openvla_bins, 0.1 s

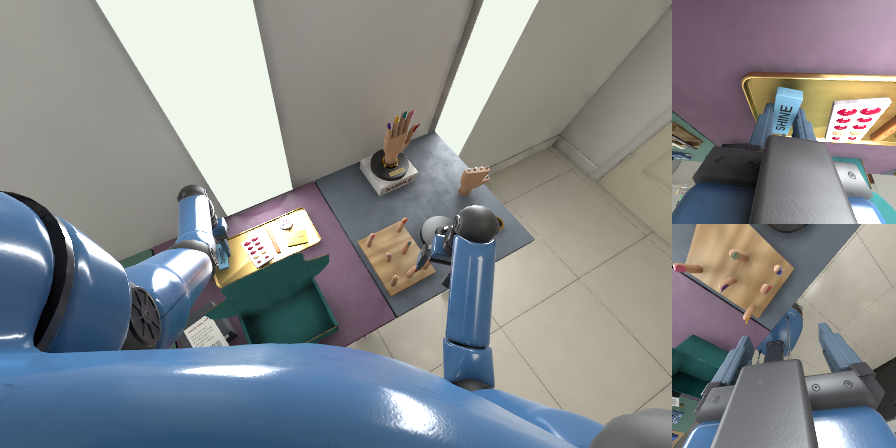R 263 110 775, 0 48 87, 97 20 -11, 94. L -369 95 992, 10 74 66, 96 -25 14, 29. Base. Camera 942, 0 -48 -88

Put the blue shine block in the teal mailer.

128 128 128 128 128 128 255 121 123 123 130 139 124 73 128 128 128
